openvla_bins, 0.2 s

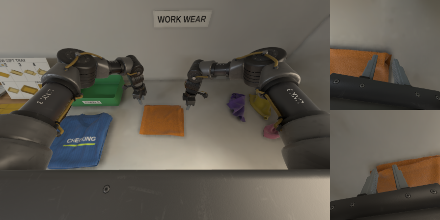R 155 -28 761, 0 56 83, -2 83 -56, 35. L -166 -68 790, 0 56 83, 21 -81 55, 36. Base. Head 0 56. Camera 704, 0 -56 -83

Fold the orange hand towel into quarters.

124 143 116 128 113 106 89 131 125 127 130 141 148 91 128 128 128 128 128
